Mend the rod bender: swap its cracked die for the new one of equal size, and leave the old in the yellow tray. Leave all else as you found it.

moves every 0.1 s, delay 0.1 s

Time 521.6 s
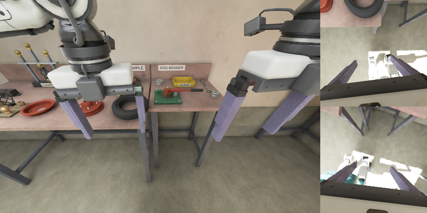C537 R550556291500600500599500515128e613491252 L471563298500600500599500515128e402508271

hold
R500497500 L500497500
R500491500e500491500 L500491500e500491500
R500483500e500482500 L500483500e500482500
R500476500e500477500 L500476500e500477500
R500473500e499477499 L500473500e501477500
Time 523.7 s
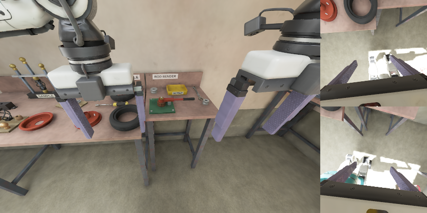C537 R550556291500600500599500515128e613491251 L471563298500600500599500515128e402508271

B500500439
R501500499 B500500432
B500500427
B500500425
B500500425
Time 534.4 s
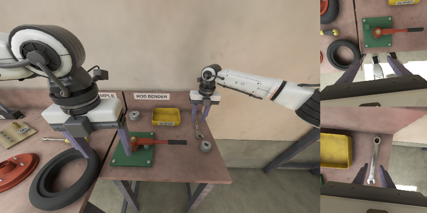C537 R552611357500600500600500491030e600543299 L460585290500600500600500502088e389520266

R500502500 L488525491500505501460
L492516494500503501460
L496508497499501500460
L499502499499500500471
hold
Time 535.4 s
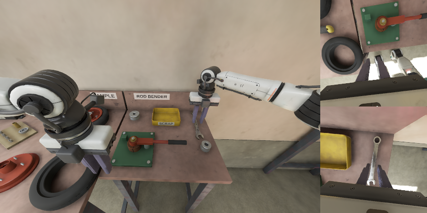C537 R552612357500600500600500491030e600544299 L456593287500600500600500497027e385525264

R499513499
R499512499
R500507500
hold
hold
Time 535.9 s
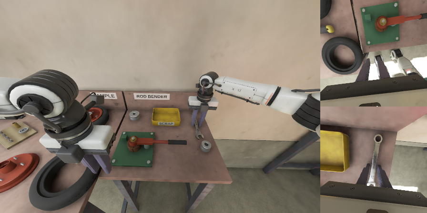C537 R552617356500600500600500491030e600546299 L456593287500600500600500497027e385524264

R500500500500500500470
hold
hold
hold
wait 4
R499492499
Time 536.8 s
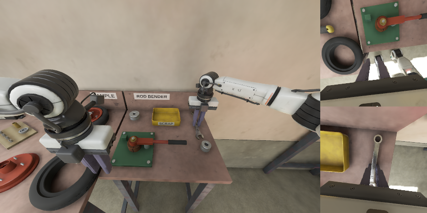C537 R552617356500600500600500491017e600546299 L456593287500600500600500497027e385524264

R497482498500502500500
R488473494500508500500
R477469489500515500500
R467471484500521500500
R461475480499526500500
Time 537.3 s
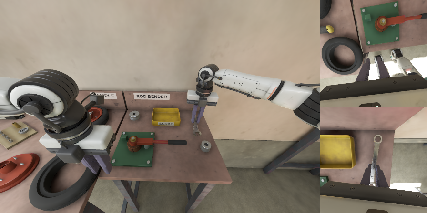C537 R542604352500600500596500471017e597541300 L456593287500600500600500497027e385524264

R457480478499529500500
R455484478500530500500
R454487477500531500500
R453491477500531501500
R453495477500531501500e472493508
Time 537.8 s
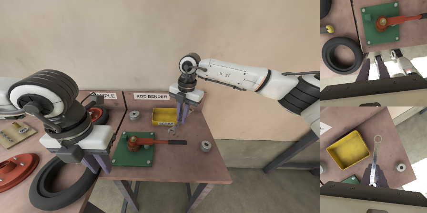C537 R521596341501600500569500428017e584536305 L456593287500600500600500497027e385524264

R454498477500531501500e470492507
R459503479500528501500
R466508483500523500500
R477511489499516501500
R488512494500509501500
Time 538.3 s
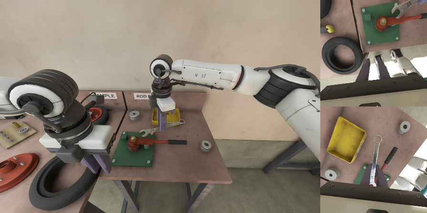C537 R499597330501600500526500404017e570535308 L456593287500600500600500497027e385524264

R495509497
R497504499
R499501500
hold
hold
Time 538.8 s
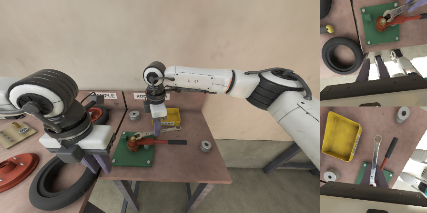C537 R496600329500600500522500402017e569536309 L456593287500600500600500497027e385524264

hold
R498500498
R496499497500501500500
R495499496
R493499496
R493500497
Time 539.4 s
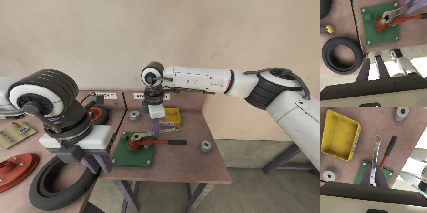C537 R494600327500600500521500402017e567536309 L456593287500600500600500497027e385524264

R494500497
R495500498
R497500498
hold
hold
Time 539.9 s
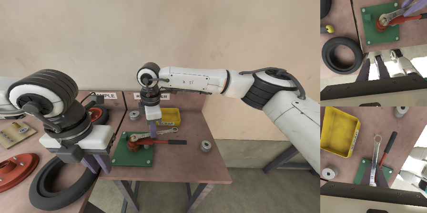C537 R492600326500600500521500402017e566536309 L456593287500600500600500497027e385524264

R500499500
hold
R500500501500499500500
R499500503500496500500
R498500505500493500500
R497500507500490500500
R496500509500487500500
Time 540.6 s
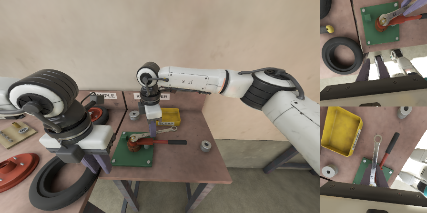C537 R492600327500600500527500404017e564536309 L456593287500600500600500497027e385524264

R495500512501484500500
R494500512501483500500
R493500511501483500500
R493500511501483500500
R492500510501484500500
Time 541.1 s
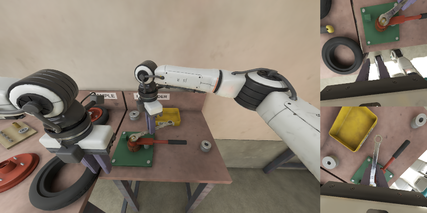C537 R489600333500600499554499416017e560537309 L456593287500600500600500497027e385524264

R492500509501485500500
R493500507501487500500
R495500505501490500500
R497500503
R499500501500498500500
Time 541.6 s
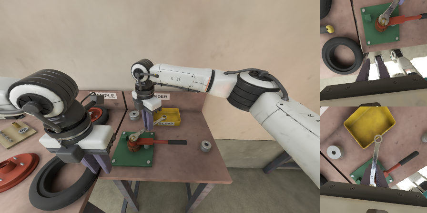C537 R486600336500600500569500428017e556537309 L456593287500600500600500497027e385524264

hold
hold
R501500501
R502500503
R504500507
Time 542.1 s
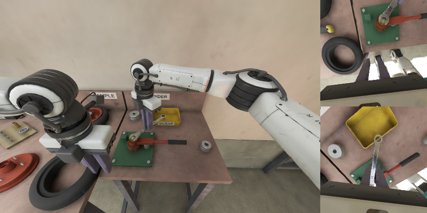C537 R487600337500600500570500428017e556537309 L456593287500600500600500497027e385524264

R505500510
R506499511
R507497511
R509492508500499500500
R513488505500497500500 L501500501
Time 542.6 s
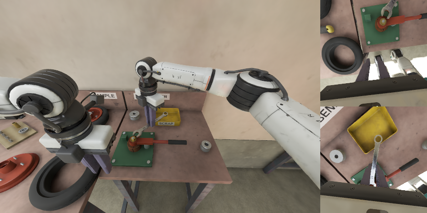C537 R491598342500600500571500429017e557536309 L456593287500600500600500497027e385524264

R525490506500492500500 L503500507500503500500
R538494509500487500500 L507500516500507500500
R547500511500485500500 L513500528500511500500e516498516
R550504511500484500500 L518500537500515500500e522498521
R550508511499484500500 L520500542501517500500
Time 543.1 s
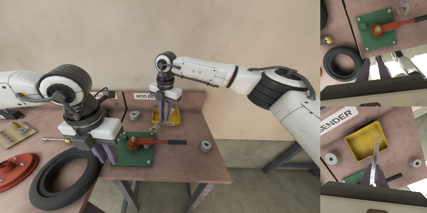C537 R511597347499600500585501447017e575536308 L461593298500600499598500481027e392524271

R550511512499484499500 L520502544501518500500
R550513512500484499500 L519503543501518500500
R549514511500484500500 L518505539501516500500
R548517511500484500500 L513507528501512500500
R546520511500485499500 L508508517501507500500
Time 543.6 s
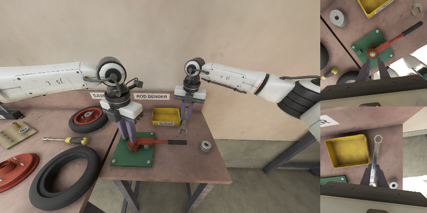C537 R538604353499600500597501475017e593541302 L471595319500600499588500453027e406528282

R540522509500487499500 L503506508501503500500
R531523507500489500500
R518521504501494500500
R507517502501498500500
R501510500
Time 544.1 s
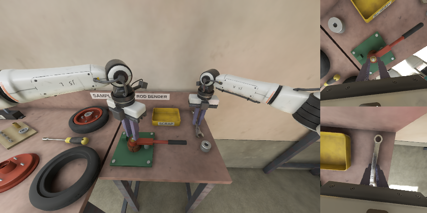C537 R552616356500600500600500491017e600546299 L472597321499600500587501451027e407529283

R500505500500500500512
R500502500
hold
hold
hold
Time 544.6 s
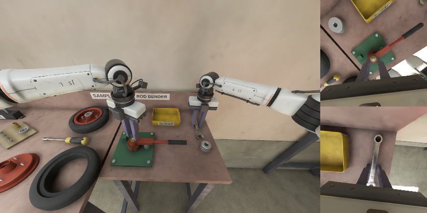C537 R552617356500600500600500491029e600547299 L472597321500600500587501451027e407529283

hold
L499503500500503500500
L499507501500505500500
L499510501500504500500
L499510500
hold
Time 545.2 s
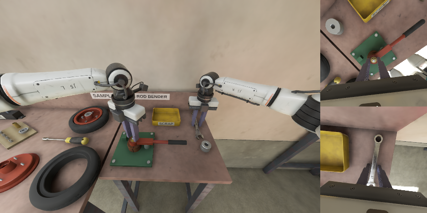C537 R552617356500600500600500491029e600547299 L471601321500600500584500447027e407531283

L500502500
hold
L500500500500500500473
hold
hold
hold
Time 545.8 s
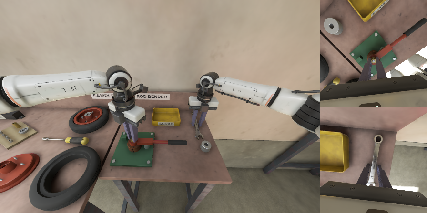C537 R552617356500600500600500491029e600547299 L471601321500600500585500447016e407531283

hold
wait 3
R499491500 L500500500500477500500e500495499
R497481500500499500500 L500500500500454500500
R489471502503495499500 L500500500500446500500
R479466504507491499540 L500500500500445499500
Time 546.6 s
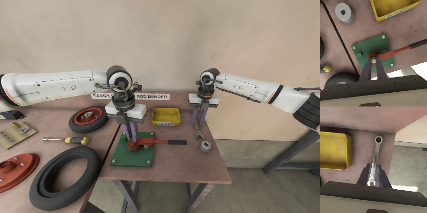C537 R550610357500600502600500494029e599544299 L471601321499600500600501498016e407529283

R470467505509488500540e492483504 L500500500500444499500e500492498
R465472506510486501540 L500500500500445500500
R463477506511485501540 L500500500501445500500
R464481506510486502530 L500500500501444500500
R472487504508489502500 L500500500500444500500
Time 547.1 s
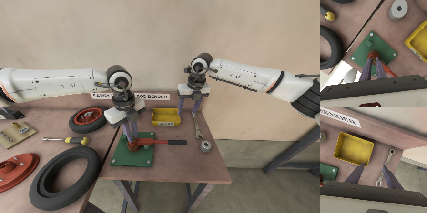C537 R531595360496598520598500519082e594537302 L471601321500600500552501585016e408526282

R482492503505493501500 L500500500501445500500e501491498
R491496502503497501500 L500500500501445500500
R497498501 L500500501501445500500
L500500501501445500500
L500500501501444500500e504489498
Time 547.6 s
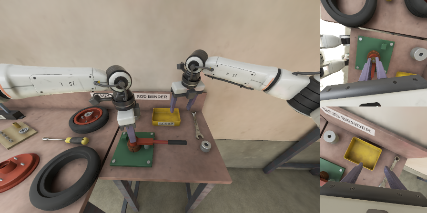C537 R526593361493597525597500525082e593537302 L471601321501600499453501588016e408522281

L500500501501444501500
L500500501501445501500
L500500501501445501500
L500500501500444501500
L500500501500444501500e506487497
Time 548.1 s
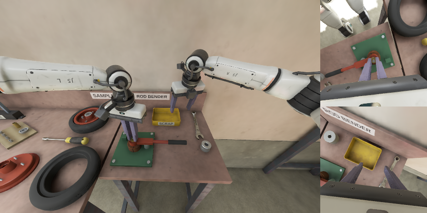C537 R526593360493597525597500525082e593536302 L471601321501600500400501503016e410517280

L500500501500445501500
L500500501500445501500
L500500501500445501500
L499500501500445501500
L499500501500444501500
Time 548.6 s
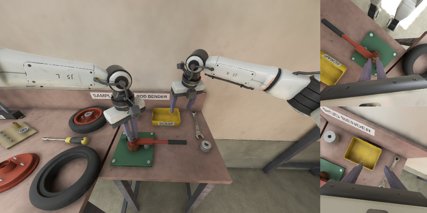C537 R526593360493597525597500525082e593536302 L471600321501600500446500416016e413511279

L499500501500444501500e511485496
L499500501500448500500
L499500501500464500500
L499500501500481501511
L499500500500492500500
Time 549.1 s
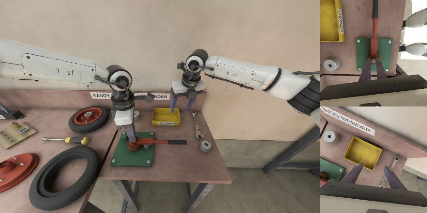C537 R526593360493597525597500525082e593536302 L471600321500600500521500402016e417505277

L499500500500498500500
hold
L501500500499504500500
L501500500499524500500
L500500500500544500500
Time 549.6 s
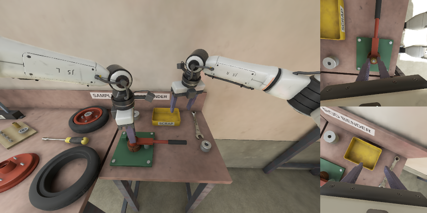C537 R526593360493597525597500525082e593536302 L471600321500600500507500400027e416506277

L500500500500553500500
L499500500500555500500
L500500500500556500500
L500501500500556500500e495509503
L500501500500555500500
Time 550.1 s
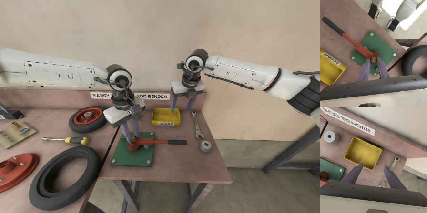C537 R526593360493597525597500525082e593537302 L471601321500600500413500451027e412513279

L500500500500555500500
L500500500500555500500
L500500500500555500500
L500500500500555500500
L500500500500556500500e497507501
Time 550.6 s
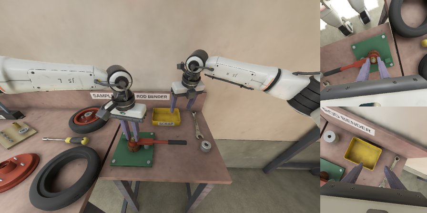C537 R526593360493597525597500525082e593537302 L471600321500600500414500550027e410519281

L500500500500556500500
L500500500500553500500
R500500500 L500500500500544500500
L500500500500533500500
L500500499499518500500
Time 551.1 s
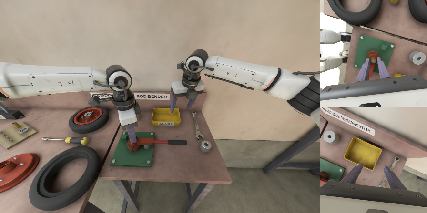C537 R526593360493597525597500525082e593536302 L471600321500600500473500596027e408523281

hold
L500500500500501500500
L500500500500500500473
hold
hold
hold
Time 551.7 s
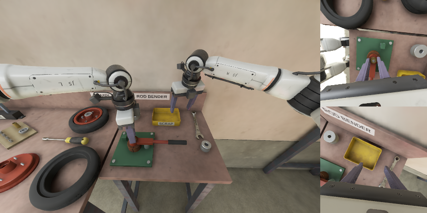C537 R526593360493597525597500525082e593537302 L471600321500600500479500598025e408523281

hold
hold
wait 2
L500500501501477500500
L500500501501454500500e502491498
L500500501500445500500
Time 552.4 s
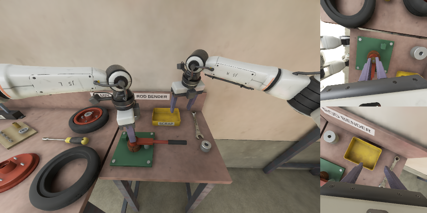C537 R526593360493597525597500525082e593537302 L471600321500600500456500590016e409522281

L500500501501445500500
L500500501501445500500
L500500501500444500500e505488498
L500500501501444500500
L500500501501445501500
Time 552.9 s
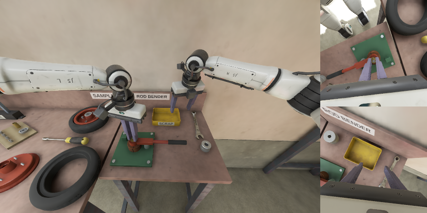C537 R526593360493597525597500525082e593537302 L471600321500600500400501507016e410516280

L499500501500445501500
L499500501501444500500
L499500501501444501500e508486496
L499500501500445501500
L499500501500445501500
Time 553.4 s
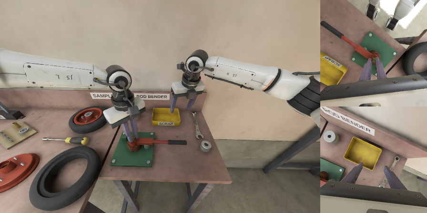C537 R526593360493597525597500525082e593537302 L471600321500600500443500418016e413510278

L499500501500446501500
L499500501500453501500
L499500500500464501511
L498500500500480501500
L499500500500493501500
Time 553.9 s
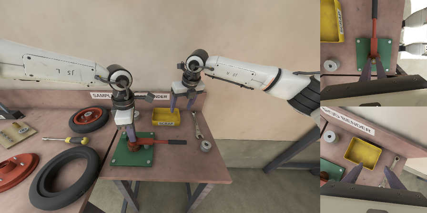C537 R526593360493597525597500525082e593536302 L471600321500600500523500403016e416506277

hold
L500500499500504500500
L500500500500524500500
L500501500500545500500
L500501500500554500500e493511504
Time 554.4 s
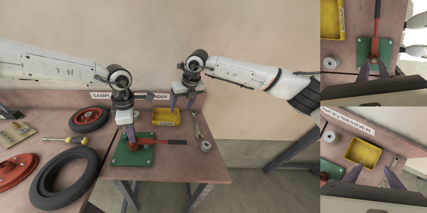C537 R526593360493597525597500525082e593536302 L471600321500600500502500400027e415508278

L500500500500555500500
L500499500500555500500
L499500500500555500500
L500501500500555500500
L500500500500555500500
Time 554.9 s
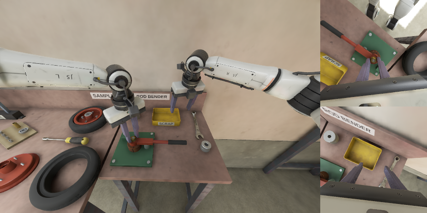C537 R526593360493597525597500525082e593537302 L471600321501600500415501448027e411515279

L500500500500556501500e497508502
L500500500500556500500
L501500500500555500500
L500500500500555500500
L500500500500555500500
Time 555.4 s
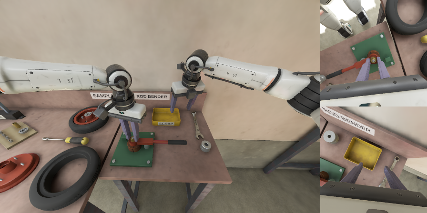C537 R526593360493597525597500525082e593537302 L471600321500600500412500547027e409520281

L500500500500555500500e498506501
L500500500500556500500
L500500500500556500500
L500501500499555500500
L500500500500555500500
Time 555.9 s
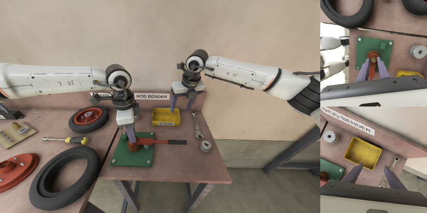C537 R526593360493597525597500525082e593536302 L471600321500600500497500600027e408524282

L500500500500555500500e499504501
L500500500500555500500
L500500500500555501500
L500500500500556501500
L500500500500556500500
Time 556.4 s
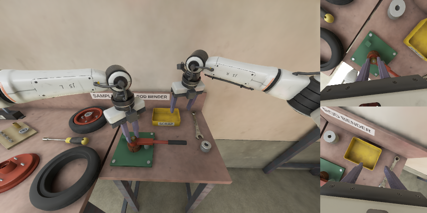C537 R526593360493597525597500525082e593537302 L471600321500600500584500554027e407528282

L500501500500554500500
L500500500500545500500
L500500500500533500500e500501500
L500500500500518500500
hold
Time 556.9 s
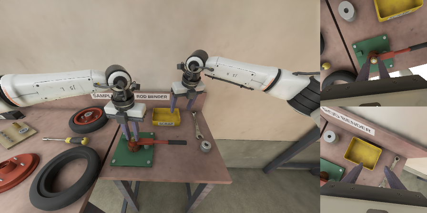C537 R526593360493597525597500525082e593537302 L471600321500600500597500476027e407530282

L500500500500501500500
L500500500500500500473
hold
hold
hold
hold
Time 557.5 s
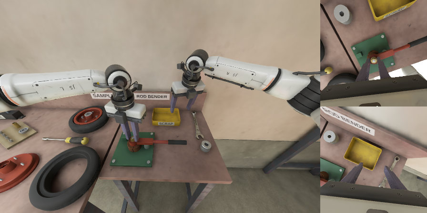C537 R526593360493597525597500525082e593537302 L471600321500600500596500473016e407530282

hold
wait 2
L500500500500477500500
L500500500500454500500
L500500500500445500500e502491499
L500500500500445500500
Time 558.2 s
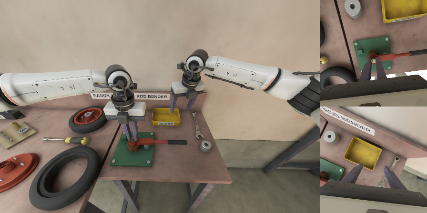C537 R526593360493597525597500525082e593536302 L471600321500600500599500517016e407528282

L500500500500445500500
L500500500500445500500
L500500500500444500500
L500500500500444500500
L500500500500445500500e502490498
